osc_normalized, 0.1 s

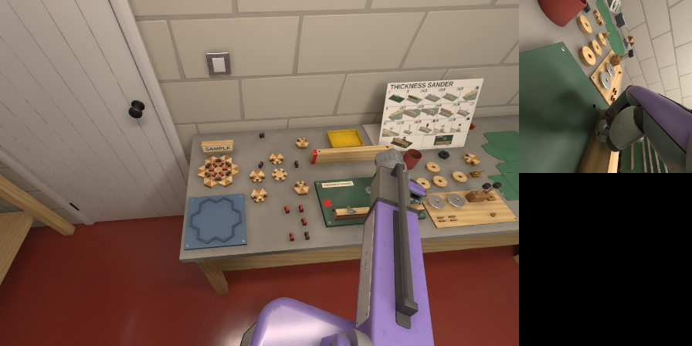R 631 -170 47, -35 -19 -92, 37 -93 5, 0, tips 16 35 121, 16 63 122, 7 34 82, -8 30 75, -17 31 66. Base. Camera 27 196 831, 57 20 -80, 33 -94 0

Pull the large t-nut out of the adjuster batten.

[0.001, -0.007, 0.002, 0.269, 0.119, -0.001, 1.00, 0.001, 0.011, -0.006, 0.001, -0.012, -0.006, 0.000, 0.000, 0.000, 0.000, 0.000, 0.000, 0.002, -0.008, -0.006, 0.000, 0.000, 0.000]
